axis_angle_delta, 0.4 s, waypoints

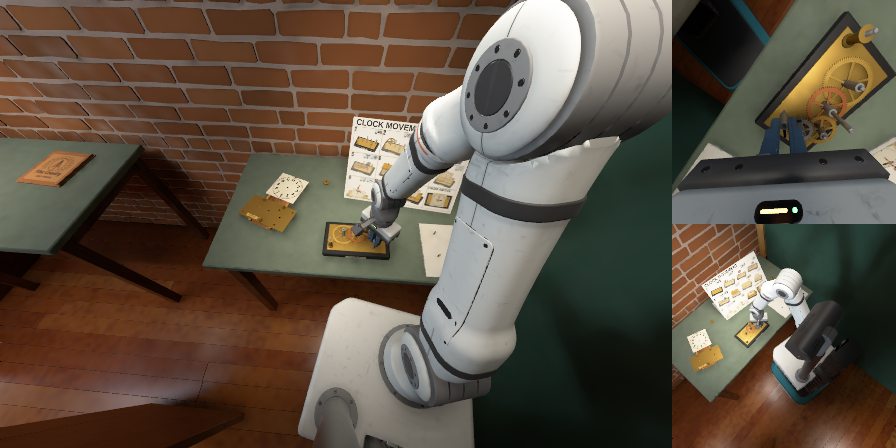R 365 143 84, 0 0 -100, 56 83 0, 12. Base. Camera -8 169 708, 53 15 -83, 27 -96 0

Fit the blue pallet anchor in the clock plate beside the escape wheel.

position: 0.0 0.0 -1.4; gripper: 2.8
